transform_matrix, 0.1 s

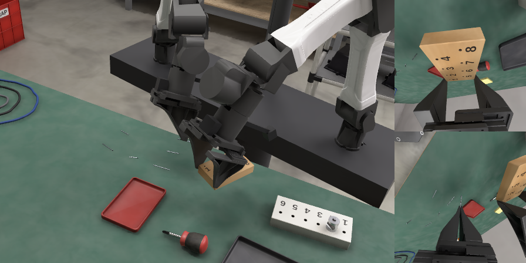R 374 21 87, 45 10 -88, 56 74 37, 1. L 446 136 94, 50 -19 -84, 32 95 -3, 59. Camera 1021 466 691, -67 -43 -60, -59 80 9
right matrix: -0.693 0.560 0.455 0.374 0.665 0.740 0.101 0.021 -0.280 0.373 -0.885 0.087; gripper: 0.001
left matrix: -0.801 0.321 0.505 0.446 0.256 0.947 -0.195 0.136 -0.541 -0.027 -0.841 0.094; gripper: 0.059

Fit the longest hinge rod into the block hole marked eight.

right matrix: -0.723 0.446 0.528 0.375 0.597 0.788 0.152 0.022 -0.348 0.425 -0.836 0.094; gripper: 0.000
left matrix: -0.806 0.310 0.505 0.450 0.244 0.950 -0.193 0.131 -0.539 -0.032 -0.841 0.098; gripper: 0.049
